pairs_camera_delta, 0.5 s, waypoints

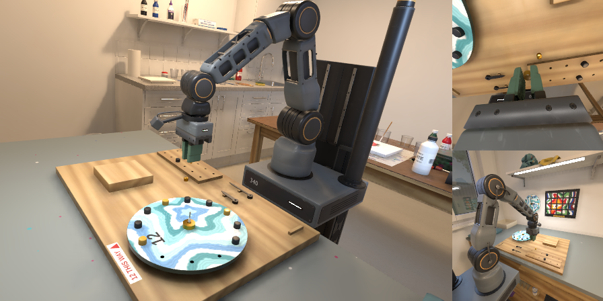R -94 14 773, -12 93 34, -64 -34 69, 14. Base. Camera 393, 12 -93 -33

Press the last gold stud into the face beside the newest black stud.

position x=+55 y=+70 z=-175 rotation rx=-0.3 ry=+0.0 rz=-0.2 grip=-14 | base forward=+0 left=+0 turn_left=+0.0
